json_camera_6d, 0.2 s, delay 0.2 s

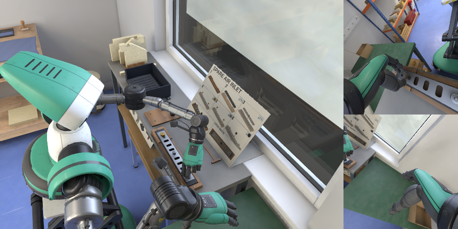R 84 264 679, 0 75 66, 92 -26 29, 96, tips 15 -12 123, 21 106 124, 4 106 125, -13 107 122, -28 104 102. L 67 235 1130, 1 75 66, 29 -63 72, 20, tips 14 -30 124, 23 -65 125, 6 -64 125, -10 -42 56, -22 -42 51. Base. Camera 981, 0 -75 -67
{"right": {"position": [0.084, 0.264, 0.679], "rotation": [-0.387, -0.613, 0.689, 0.922, -0.256, 0.291], "gripper": 0.096, "thumb": [0.015, -0.012, 0.123], "index": [0.021, 0.106, 0.124], "middle": [0.004, 0.106, 0.125], "ring": [-0.013, 0.107, 0.122], "little": [-0.028, 0.104, 0.102]}, "left": {"position": [0.067, 0.235, 1.130], "rotation": [-0.957, -0.187, 0.221, 0.290, -0.635, 0.716], "gripper": 0.020, "thumb": [0.014, -0.030, 0.124], "index": [0.023, -0.065, 0.125], "middle": [0.006, -0.064, 0.125], "ring": [-0.010, -0.042, 0.056], "little": [-0.022, -0.042, 0.051]}, "base": [0.000, 0.000, 0.000]}

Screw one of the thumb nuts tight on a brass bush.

{"right": {"position": [0.084, 0.263, 0.679], "rotation": [-0.387, -0.614, 0.688, 0.922, -0.257, 0.290], "gripper": 0.096, "thumb": [0.015, -0.012, 0.123], "index": [0.021, 0.106, 0.124], "middle": [0.004, 0.106, 0.125], "ring": [-0.013, 0.107, 0.122], "little": [-0.028, 0.104, 0.102]}, "left": {"position": [0.066, 0.235, 1.131], "rotation": [-0.947, -0.211, 0.242, 0.321, -0.632, 0.705], "gripper": 0.023, "thumb": [0.014, -0.028, 0.123], "index": [0.023, -0.068, 0.125], "middle": [0.006, -0.066, 0.125], "ring": [-0.010, -0.042, 0.056], "little": [-0.021, -0.041, 0.051]}, "base": [0.000, 0.000, 0.000]}
